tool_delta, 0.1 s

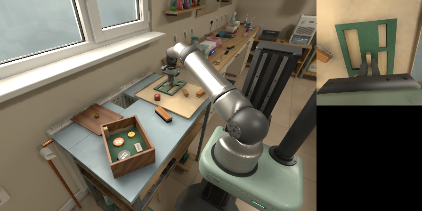R 88 589 1070, 0 100 0, -81 0 58, 11. Base. Camera 625, 0 60 80, 100 1 0

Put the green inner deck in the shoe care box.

R506499471500500496489 B500500500
